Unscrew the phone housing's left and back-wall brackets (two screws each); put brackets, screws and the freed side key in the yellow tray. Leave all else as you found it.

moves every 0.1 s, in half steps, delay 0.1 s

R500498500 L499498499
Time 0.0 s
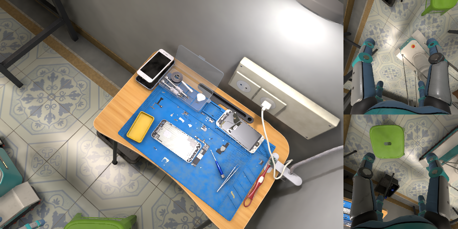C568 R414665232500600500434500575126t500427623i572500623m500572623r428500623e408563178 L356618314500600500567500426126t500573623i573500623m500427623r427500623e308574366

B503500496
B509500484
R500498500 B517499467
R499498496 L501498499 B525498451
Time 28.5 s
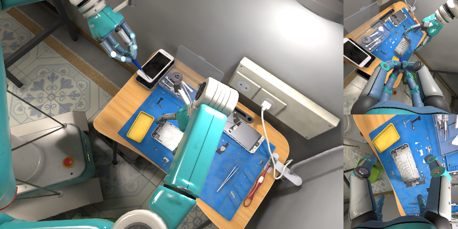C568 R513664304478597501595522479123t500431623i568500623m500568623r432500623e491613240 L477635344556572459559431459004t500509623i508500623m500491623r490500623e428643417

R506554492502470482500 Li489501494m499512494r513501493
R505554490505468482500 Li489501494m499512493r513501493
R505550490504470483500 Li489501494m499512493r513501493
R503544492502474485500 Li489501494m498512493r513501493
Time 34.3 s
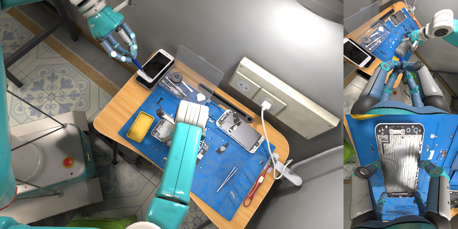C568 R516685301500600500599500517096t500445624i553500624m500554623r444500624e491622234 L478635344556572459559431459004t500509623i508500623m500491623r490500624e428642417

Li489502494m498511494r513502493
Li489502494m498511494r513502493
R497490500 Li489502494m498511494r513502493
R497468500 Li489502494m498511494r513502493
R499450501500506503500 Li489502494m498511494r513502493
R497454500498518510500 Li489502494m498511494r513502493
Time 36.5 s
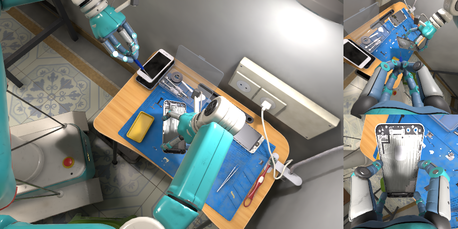C568 R510668303459591511561536430096t500445624i553500624m500554623r444500624e491618237 L480635344555572459559431459004t500509623i508500623m500491623r490500624e429642417

R492486500498534515500 L579496477494504500500i489502494m498511494r514502492
R492486500496534517500 L576516471i489502494m498511494r514502492
R493486498495532515500 L567536466497502500500t499490494i487502493m498513493r516502491
R494486500498528513500 L554552464t499489493i485502491m498515491r517502490
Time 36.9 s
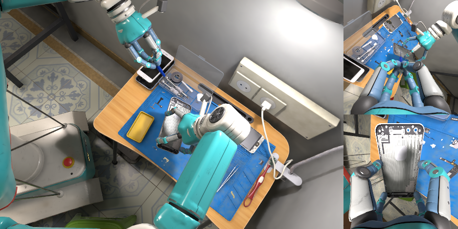C568 R508666303453586520536540416096t500445624i553500624m500554623r444500624e491618234 L495636339554571455559430459004t500509623i508500623m500491623r490500624e434641410

R496488501498524510500 L544560465t499488493i485502491m498515491r517502490
R496492501498516507500 L535554471t499490494i487502492m498513492r516502491
R497494500498510504500 L525542477t499491495i490502494m498511494r513502493
L515524487t499491495i490502494m498511494r513502493
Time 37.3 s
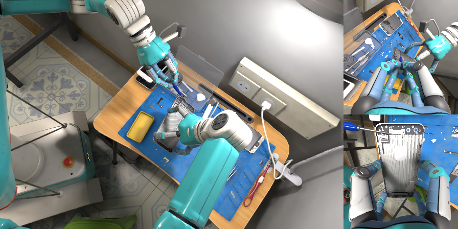C568 R508664303450583527518540410096t500445624i553500624m500554623r444500624e491619231 L506648332553571454558430459003t500508623i508500623m500491623r490500624e436646403

L507510493t499491495i489502494m498511494r514502492
R497496500 Lt499491495i489502494m498511494r514502492
L499500499t499491495i489502494m498511494r514502492
Lt499491495i489502494m498511494r514502492
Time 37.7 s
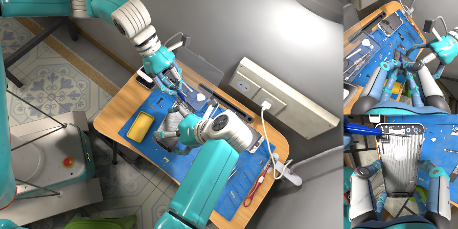C568 R507664303450582528516540410096t500445624i553500624m500554623r444500624e491619230 L508652330553571454558430459003t500508623i509500623m500491623r490500624e437648401

Lt499491495i489502494m498511494r514502492
Lt499491495i489502494m498511494r514502492
Lt499491495i489502494m498511494r514502492
L499496501506506495500t499491495i489502494m498511494r514502492
L500496500521526481500t499491495i489502494m498511494r514501492
L499498499535544471500t499491495i489502494m498511494r514501492e502484509
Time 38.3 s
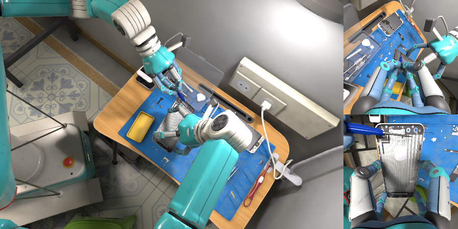C568 R507663303450582527516540410096t500445624i553500624m500554623r444500624e491619230 L508652330554571454557429457003t500508623i509500623m500491623r490500624e436648401

L499498499543552467500t499491495i489502494m498511494r514501492
L497498500544554465500t499491495i489501495m498511494r514501492
L497500500544554465500t499491495i489501495m498511494r514501492
L497500497543554467500i489501494m498511494r514501492
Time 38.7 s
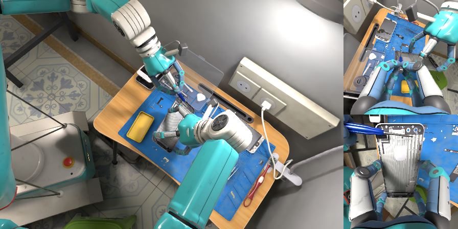C568 R507663303450582527516540410096t500445624i553500624m500554623r444500624e491619230 L508652330554572456519438424003t500508623i509500623m500491623r490500624e437643404

L499500499543554467500t499491495i489501494m498511494r514501492
L499498499543554464500i489501494m498511494r514501492
L499498499543554464500i489501494m498511494r514501492
L499500499544554465500i489501494m498511494r514501492
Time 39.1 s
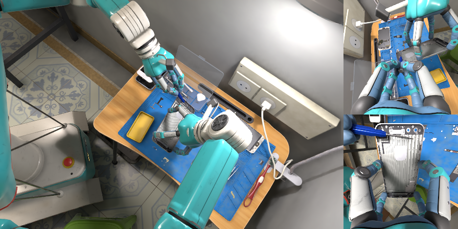C568 R507663303450582527516540410096t500445624i553500624m500554623r444500624e491619230 L508653330554572457473467410003t500508623i509500623m500491623r490500624e437638406

L497500500544552465500i489501494m498511494r514501492
L497500500543552467500i489501494m498511494r514501492
L499498499543554467500i489501494m498511494r514501492
L499498499543554467500i489501494m498511494r514501492
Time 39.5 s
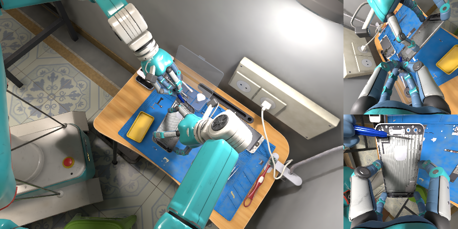C568 R507663303450582527516540410096t500445624i553500624m500554623r444500624e491619230 L508654330556572459436506424003t500508623i509500623m500491623r490500624e437633408

L497500497543554464500i489501494m498511494r514501492
L497500497543554464500i489501494m498511494r514501492
L499500499544554465500i489501494m498511494r514501492
L499498499543552467500i489501494m498511494r514501492
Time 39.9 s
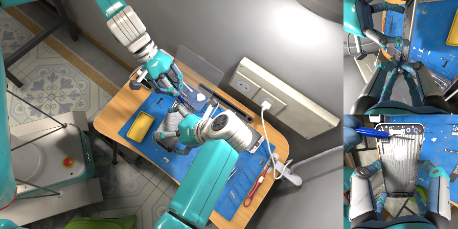C568 R507664303450582527516540410096t500445624i553500624m500554623r444500624e491619230 L508654329558570459419544462003t500508623i509500623m500491623r490500624e437629410

L499498499543552467500i489501494m498511494r514501492
L497498500537548469500t499492495i489501494m498511494r514501492
L497498500522528483500t499492495i489501494m498511494r514501492
Lt499492495i489501494m498511494r514501492
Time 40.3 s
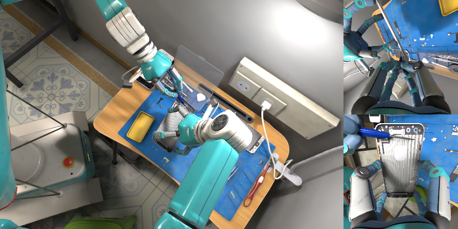C568 R507663303450582527516540410096t500445624i553500624m500554623r444500624e491619230 L507655329559569458427568510003t500508623i509500623m500491623r490500624e437624411

L499498499501500499500i489501494m498511494r514501492
Li489501494m498511494r514501492
Li489501494m498511494r514501492
Li489501494m498511494r514501492
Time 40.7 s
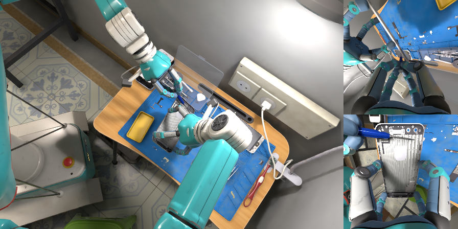C568 R507663303450582527516540410096t500445624i553500624m500554623r444500624e491619230 L507655329559569458429569515004t500509623i509500623m500491623r490500624e437624411

Li489501494m498511494r514501492
Li489501494m498511494r514501492
L499498499i489501494m498511494r514501492
L500502494i489501494m498511494r514501492
L502506493i489501494m498511494r514501492
L500504494i489501494m498511494r514501492
L500502497i489501494m498511494r514501492
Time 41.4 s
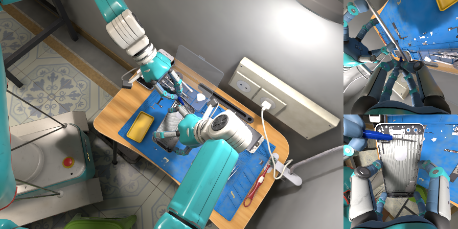C568 R507663303450582527516540410096t500445624i553500624m500554623r444500624e491619230 L508656328559569458429569514004t500509623i509500623m500491623r490500624e437625411

L502500496i489501494m498511494r514501492
L503502497i489501494m498511494r514501492
Li489501494m498511494r514501492
Li489501494m498511494r514501492
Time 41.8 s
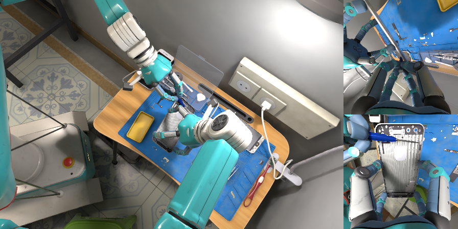C568 R507664303450582527516540410096t500445624i553500624m500554623r444500624e491619230 L508657328559569458429569514004t500509622i509500623m500491623r490500624e437625410

L499496499i489501494m498511494r514501492
Li489501494m498511494r514501492
Li489501494m498511494r514501492
Li489501494m498511494r514501492
Li489501494m498511494r514501492
L499494501i489501494m498511494r514501492
L497492503i489501494m498511494r514501492
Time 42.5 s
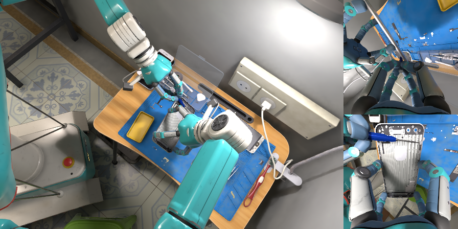C568 R507664303450582527516540410096t500445624i553500624m500554623r444500624e491619230 L508657328559569458429569514004t500509622i509500623m500491623r490500624e437625410

Li489501494m498511494r514501492
L499498499i489501494m498511494r514501492
L500500497i489501494m498511494r514501492
L502502496i489501494m498511494r514501492
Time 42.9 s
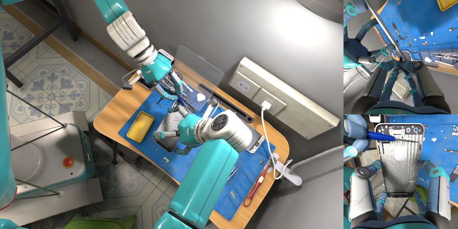C568 R507663303450582527516540410096t500445624i553500624m500554623r444500624e491619230 L508656328559569458429569514004t500509622i509500623m500491623r490500624e437625410

L501500499t499492496i489501494m498511494r514501492
L500498500i489501494m498511494r514501492
Li489501494m498511494r514501492
Li489501494m498511494r514501492
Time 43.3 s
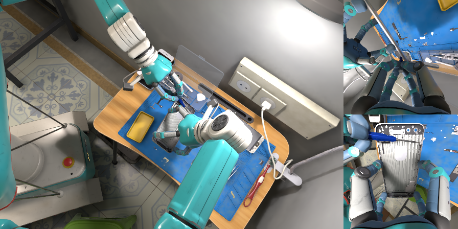C568 R507664303450582527516540410096t500445624i553500624m500554623r444500624e491619230 L508657328559569458429569514004t500509623i509500623m500491623r490500624e437625410

Li489501494m498511494r514501492
Li489501494m498511494r514501492
Li489501494m498511494r514501492
L500500497i489501494m498511494r514501492
L500500497493490507500i489501494m498511494r514501492
L501500499468460527500i488502493m498512493r515501491
L500500500443430544500t499491495i486502492m498513493r516502491
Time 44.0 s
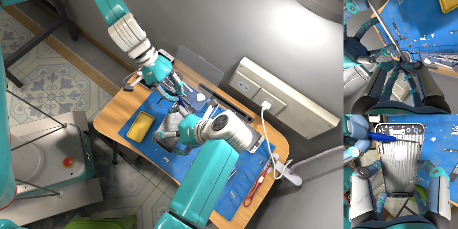C568 R507664303450582527516539409096t500445624i553500624m500554623r444500624e491619230 L508657327559569459426567506004t500509623i509500623m500491623r490500624e438626409

L499500499434418552500t499490494i485502491m498515491r517502490
L499498499432416553500t499489494i484502490m498516491r518502489
L500498497432416553500t499489494i484502490m498516490r518502489
L500500500432416553500t499489494i484502490m498516490r518502489
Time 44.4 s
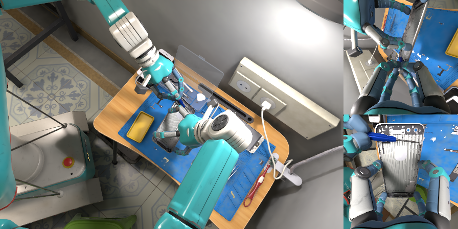C568 R507664303450582527515539409096t500445624i553500624m500554623r444500624e491619230 L508657328557571459426522436003t500508623i508500623m500492623r490500624e438633407

L499500499432416553500i484502490m498516490r518502489
L499500499432414553500i484502490m498516490r518502489
L499498499432414553500i484502490m498516490r518502489e497548476
L499498499432416553500i484502490m498515490r518502489
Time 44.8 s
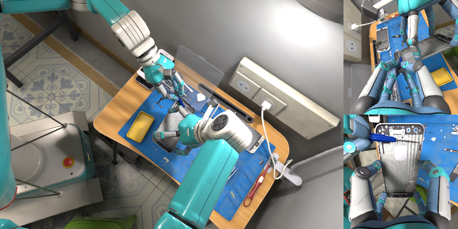C568 R507664303450582527515539409096t500445624i553500624m500554623r444500624e491619230 L508657328554573458481461410003t500508623i508500623m500492623r490500624e438641404

L500500497432416553500t499489493i484502490m498515490r518502489
L500498497432416553500t499489493i484502490m498515491r518502489
L499498499432416553500i484502490m498515491r518502489
L499498499434416552500t499490494i484502490m498515491r518502489e491548463
